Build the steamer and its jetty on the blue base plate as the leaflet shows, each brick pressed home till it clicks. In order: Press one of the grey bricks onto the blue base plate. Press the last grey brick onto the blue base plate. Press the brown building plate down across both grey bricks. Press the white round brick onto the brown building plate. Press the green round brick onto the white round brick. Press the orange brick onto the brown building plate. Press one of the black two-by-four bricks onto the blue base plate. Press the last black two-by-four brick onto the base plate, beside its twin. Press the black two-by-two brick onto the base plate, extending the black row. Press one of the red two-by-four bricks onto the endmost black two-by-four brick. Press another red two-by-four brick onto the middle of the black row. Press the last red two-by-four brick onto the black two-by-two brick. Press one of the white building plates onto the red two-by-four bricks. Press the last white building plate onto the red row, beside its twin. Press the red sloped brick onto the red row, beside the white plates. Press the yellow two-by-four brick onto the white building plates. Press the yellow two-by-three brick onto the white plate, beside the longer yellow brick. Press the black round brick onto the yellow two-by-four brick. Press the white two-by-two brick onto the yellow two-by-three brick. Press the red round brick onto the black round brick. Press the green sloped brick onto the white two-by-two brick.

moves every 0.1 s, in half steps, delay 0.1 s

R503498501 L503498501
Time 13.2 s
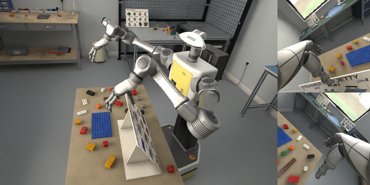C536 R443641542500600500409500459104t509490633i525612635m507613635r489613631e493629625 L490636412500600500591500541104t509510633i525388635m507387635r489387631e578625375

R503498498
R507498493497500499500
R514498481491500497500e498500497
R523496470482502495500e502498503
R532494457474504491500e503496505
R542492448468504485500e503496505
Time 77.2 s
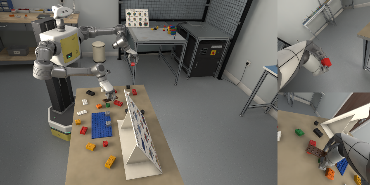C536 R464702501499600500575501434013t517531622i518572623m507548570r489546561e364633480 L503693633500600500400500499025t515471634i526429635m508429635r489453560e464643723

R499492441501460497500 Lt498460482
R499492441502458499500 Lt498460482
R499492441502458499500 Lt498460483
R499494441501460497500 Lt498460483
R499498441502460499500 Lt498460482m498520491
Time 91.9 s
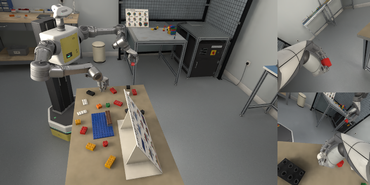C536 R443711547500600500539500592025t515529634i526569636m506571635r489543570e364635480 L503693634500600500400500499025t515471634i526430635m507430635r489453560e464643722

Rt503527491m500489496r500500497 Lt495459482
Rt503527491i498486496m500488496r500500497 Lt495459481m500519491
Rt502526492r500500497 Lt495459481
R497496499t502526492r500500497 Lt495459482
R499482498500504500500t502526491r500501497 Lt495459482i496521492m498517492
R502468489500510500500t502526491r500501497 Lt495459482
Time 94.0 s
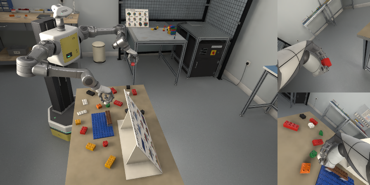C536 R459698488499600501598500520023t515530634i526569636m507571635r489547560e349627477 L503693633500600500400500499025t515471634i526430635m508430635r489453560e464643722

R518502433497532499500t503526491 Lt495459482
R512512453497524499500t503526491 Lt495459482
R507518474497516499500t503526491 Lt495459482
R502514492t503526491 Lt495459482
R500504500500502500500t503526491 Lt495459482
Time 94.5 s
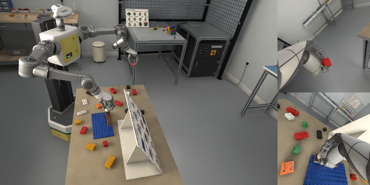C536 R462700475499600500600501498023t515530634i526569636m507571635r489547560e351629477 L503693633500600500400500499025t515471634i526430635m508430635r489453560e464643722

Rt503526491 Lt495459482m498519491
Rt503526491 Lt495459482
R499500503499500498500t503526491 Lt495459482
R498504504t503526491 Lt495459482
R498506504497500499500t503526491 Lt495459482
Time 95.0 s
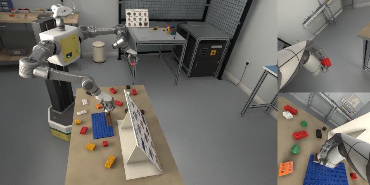C536 R463701475499600500600501498023t515530634i526569636m507571635r489547560e351630477 L503693633500600500400500499025t515471634i526430635m507430635r489453560e464643722

R498506504t503526491 Lt495459482
R499506503t503526491 Lt495459482
R498504501t503526491 Lt495459482
R498504501t503526491m499487495 Lt495459482
R497504502t503526491 Lt495459482
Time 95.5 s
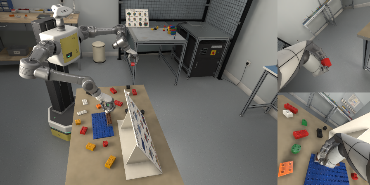C536 R463703475500600499600500498023t515530634i526569636m507571635r489547560e351630477 L503693633500600500400500499025t515471634i526430635m507430635r489453560e464643722

R498504501t503526491 Lt495459482
Rt503526491 Lt495459482
Rt503526491m500488495 Lt495459482
Rt503526491 Lt495459482
Rt503526491 Lt495459482
R497504502t503526491 Lt495459482
R498508501t503526491 Lt495459482
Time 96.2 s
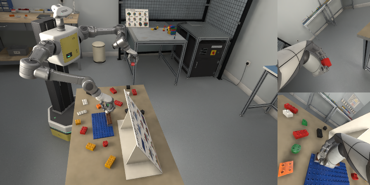C536 R463703475500600499600500498023t515530634i526568635m506570635r489547560e351631477 L503693633500600500400500499025t515471634i526430635m507430635r489453560e464643722

R499512503t503526491 Lt495459482
R498516501t503526491 Lt495459482
R498520501t503527491i498487496 Lt495459482
Rt503527491m500489496 Lt495459482
Rt503527491 Lt495459482
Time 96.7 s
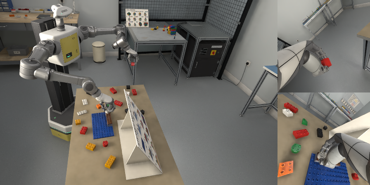C536 R463704475500600499600500498023t515530634i526568635m506570634r489547560e352631477 L503693634500600500400500499025t515471634i526430635m507430635r489453560e464643722

Rt503527491 Lt495459482
Rt503527491 Lt495459482
Rt502519494i498491497m500492497 Lt494459482
R497508502t500506499i499497499m500498499 Lt494459482
R497504502t500499500i500501500m500501500 Lt494459482
R497502502 Lt494459482
R497498502i500501500m500501500 Lt494459482
R497486502t500500499i500501500 Lt494459482
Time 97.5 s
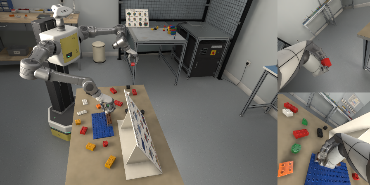C536 R463704475499600499600501498027t515527634i526570635m507572635r489547560e352631477 L503693633500600500400500499025t515471634i526430635m507430635r489453560e464643722

R497472507500502500500t500497500i500503500m500503500 Lt494459482
R493462522500508500500t499494500i500509500m500507500r500498503 Lt494459482
R486464541500516500500t499494500i500509500m500509500r500497507 Lt494459482
R478480565500522500500m500505500r500497507 Lt494459482
R474496580502524499500t500499500r500499506e492502498 Lt494459482
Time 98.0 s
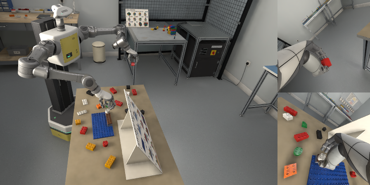C536 R461698481499600499600501490042t514522634i526579635m507580635r489544565e348629477 L503693633500600500400500499025t515471634i526430635m507430635r489453560e464643722

R474510580502524499500r500500504e496508498 Lt494459482
R476516569500522500500m500500501r500500503e507512500 Lt494459482
R482524553500518500500 Lt494459482
R489524534502514499500r500500501 Lt494459482
R494514516 Lt494459482
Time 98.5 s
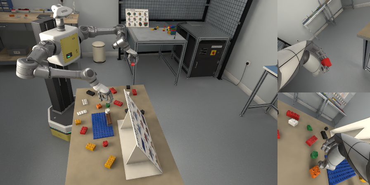C536 R456701498500600499596500471043t514521634i526580635m507581636r489543571e348632476 L503693633500600500400500499025t515471634i526430635m507430635r489453560e464643722

R496504508501502502500 Lt494459482
Lt494459482
R498498501 Lt494459482
Lt494459482
Lt494459482
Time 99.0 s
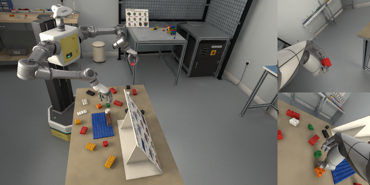C536 R455703499500600500595500469043t514521634i526580635m507580636r489544571e349632476 L503693633500600500400500499025t515471634i526430635m507430635r489453560e464643722

R498500501 Lt494459482
Lt494459482
R498500501 Lt494459482
Lt494459482
Lt494459482
Lt494459482
R506504501 Lt494459482
R517512503 Lt494459482
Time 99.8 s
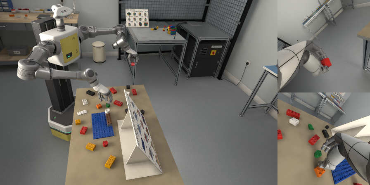C536 R455703499500600500595500469043t514521634i526580635m507580636r489544571e349632476 L503693633500600500400500499025t515471634i526430635m507430635r489453560e464643722

R521518506 Lt494459482
R518522505m500499500 Lt494459482
R509522503t500503500i500496500m500496499 Lt494459482
R502522503t501504501i500495500m500494500 Lt494459482
R498518501i500495500 Lt494459482
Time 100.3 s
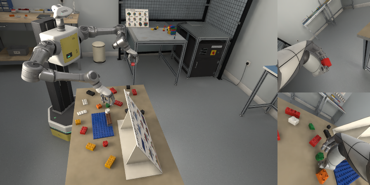C536 R459709499499600500595501469039t514523634i526578635m507578635r489544571e353637477 L503693633500600500400500499025t515471634i526430635m507430635r489453560e464643722

R498514501t501504500i500495500m500495500 Lt494459482
R498508501t501505500i500495500m500495500 Lt494459482
Rt501505500i500495500m500495500 Lt494459482
R498500501t501505500i500495500m500495500 Lt494459482
R498500501t500506499i499497500m500497499 Lt494459482
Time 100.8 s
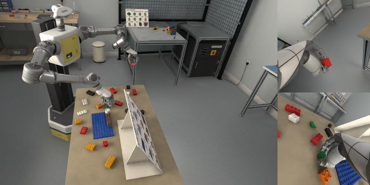C536 R459711499500600500595500469026t515528635i526570636m507570636r489544571e354638477 L503693633500600500400500499025t515471634i526430635m507430635r489453560e464643722

R498502501t501516496i498493498m500493497r500500497 Lt494459482
Rt503526491i498489496m500489495 Lt494459482
Rt503527491i498488496m500488495r500500497 Lt494459482
Rt503528491i498486496m499486495r500500497 Lt494459482
Rt502527491r500500497 Lt494459482
R498490501t502527491r500500497 Lt494459482
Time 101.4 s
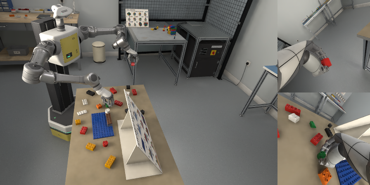C536 R459712499500600500595500469023t515530634i526570635m506569635r489544567e354638477 L503693633500600500400500499025t515471634i526430635m507430635r489453560e464643722

R499472498t502528490r500501497 Lt494459482
R501452483t502528490i498486495r500501497 Lt494459482
R502440463500502500500t502528490r500501497 Lt494459482
R505438439t502527490 Lt494459482
R509440424t502527490r500501498 Lt494459482
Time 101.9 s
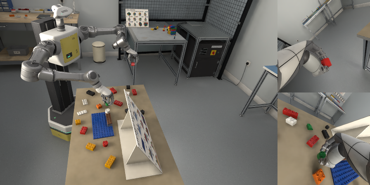C536 R460702494500600500595500469023t515530634i526570635m506569636r489545562e351632477 L503693633500600500400500499025t515471634i526430635m507430635r489453560e464643722

R510450418t502527491e499470503 Lt494459482
R509464424498502501500t502527491r500502499e502476503 Lt494459482
R505486443t502527491 Lt494459482
R501508466t502527491 Lt494459482
R499514484t502527491 Lt494459482
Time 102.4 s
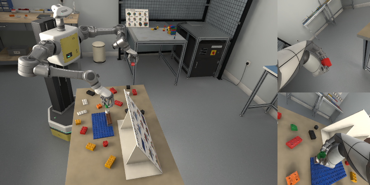C536 R462694476499600500595501468023t515530634i526570635m506569635r489547560e350628477 L503693633500600500400500499025t515471634i526430635m507430635r489453560e464643722

Rt502527491 Lt494459482
Rt502527491 Lt494459482
Rt502527491 Lt494459482
R498498501t501527491 Lt494459482
Rt501527491 Lt494459482
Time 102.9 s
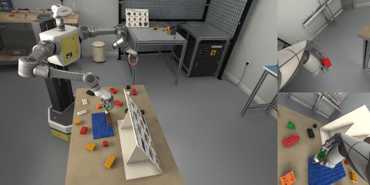C536 R462696475499600500595501468023t515530634i526570635m506569635r489547560e350628477 L503693633500600500400500499025t515471634i526430635m507430635r489453560e464643722

Rt501527491 Lt494459482
R499502503t501527491 Lt494459482
R501506502501500497500t501527491 Lt494459482
R501508502t501527491 Lt494459482
R498506501t501527491 Lt494459482
R498504501t501527491 Lt494459482
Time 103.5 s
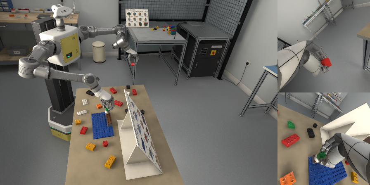C536 R463698475500600500595500468023t515530634i526569635m506569635r489547560e351630477 L503693633500600500400500499025t515471634i526430635m507430635r489453560e464643722

R498502501t501527491 Lt494459482
R498504501t501527491 Lt494459482
R498506501t501527491 Lt494459482
Rt501527491 Lt494459482
Rt501527491 Lt494459482
Rt501527491 Lt494459482
Rt500527491 Lt494459482
Rt500527491 Lt494459482
R498508501t500527491 Lt494459482
R498512501t500527491 Lt494459482
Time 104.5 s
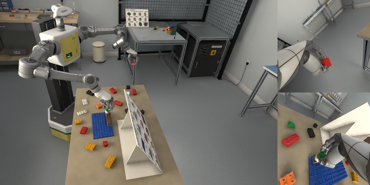C536 R463698475500600500595500468023t515530634i526569635m506569635r489547560e351630477 L503693633500600500400500499025t515471634i526430635m507430635r489453560e464643722

R498516501t500527491 Lt494459482
R498520501t500527491i498487496 Lt494459482
Rt500527491 Lt494459482
Rt500528491m500488495 Lt494459482
Rt500527491 Lt494459482
Rt500528491 Lt494459482
Rt500520495i498491498m500492497 Lt494459482
R497508499t500506499i499497499m500497499 Lt494459482
R497502499t500499500i500501500m500501500 Lt494459482
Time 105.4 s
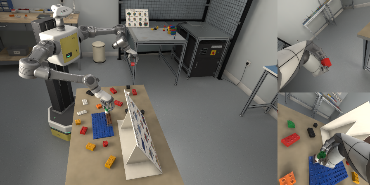C536 R463699475501600500595499468024t515529634i526569635m506569635r489547560e351631477 L503693634500600500400500499025t515471634i526430635m507430635r489453560e464643722

Lt494459482
R497498502i500501500m500501500 Lt494459482
R497484502t500500499i500501500m500501500 Lt494459482
R493468504500504500500t500498500i500503500m500503500 Lt494459482
R482460517500512500500t499494500i500508500m500508500r500498504 Lt494459482
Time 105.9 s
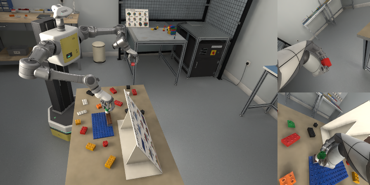C536 R463698475500600500595500468028t515527634i526571635m506571635r489547560e350629477 L503693633500600500400500499025t515471634i526430635m507430635r489453560e464643722

R467462534500522500500t499494500i500509500m500509500r500499505 Lt494459482
R450474551500530500500t499496500r500499506 Lt494459482
R437490561500536500500t500499500i499502500r500499506 Lt494459482
R434508566501538502500e484498498 Lt494459482
R437520564501538502500r500498504e497502499 Lt494459482
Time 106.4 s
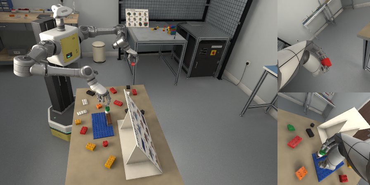C536 R452692485501600500584499446043t514521634i526580635m506580635r489545568e343627476 L503693633500600500400500499025t515471634i526430635m507430635r489453560e464643722

R446532556499536503500e509512499 Lt494459482
R453540546499532503500e516520499 Lt494459482
R470544530501526502500 Lt494459482
R482540517501518502500 Lt494459482
R491526508499510503500 Lt494459482
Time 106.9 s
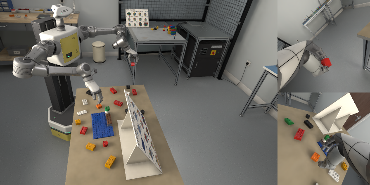C536 R441701496501600500566500425043t514521634i525580635m506580635r489543571e345631476 L503693633500600500400500499025t515471634i526430635m507430635r489453560e464643722

Lt494459482
Lt494459482
Lt494459482
Lt494459482
Lt494459482
R506504498500502500500 Lt494459482
R516512494 Lt494458482
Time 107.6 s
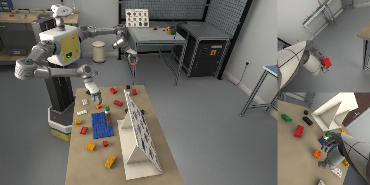C536 R440703497499600500564500423043t514521634i525580635m506580635r489543571e346632476 L503693633500600500400500499025t515471634i526430635m507430635r489453560e464643722

R519520492500504500500 Lt494458482
R514522493 Lt494459482
R508524497t501504500i500497500m500497500 Lt494459482
R502522499t501505500i500495500m500495500 Lt494459482
R498520501t501505500 Lt494458482
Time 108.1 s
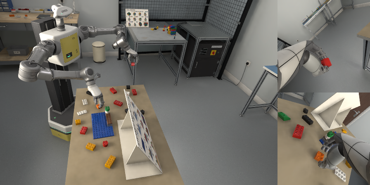C536 R444709495499600500562500422039t514523634i525578635m506578635r489543571e350636476 L503693633500600500400500499025t515471634i526430635m507430635r489453560e464643722

R498516501t501504500i500495500m500495500 Lt494458482
R498510501t501504500i500495500m500495500 Lt494459481
Rt501504500i500495500m501495500 Lt494459481
Rt500501500i501500500m501500500 Lt494459482
R498500501t501518495i499492498m500493497r500501499 Lt494459482
